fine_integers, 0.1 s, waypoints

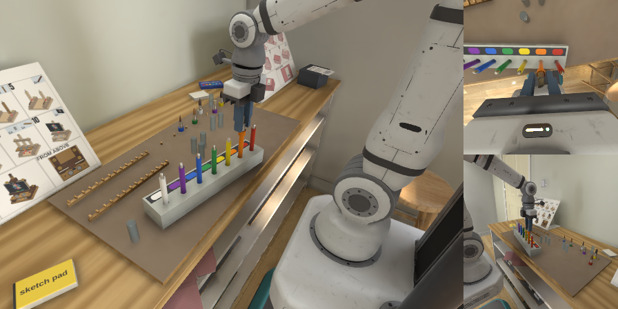R 374 -36 160, 0 0 -100, -12 -99 0, 24. Base. Camera 111 499 502, 38 -71 -59, -86 -50 5
37406,-3627,16042,-31334,1946,-29,2379,0,0,0

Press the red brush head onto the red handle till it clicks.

37551,-3947,21632,-31320,1943,-60,2379,-3,1,0
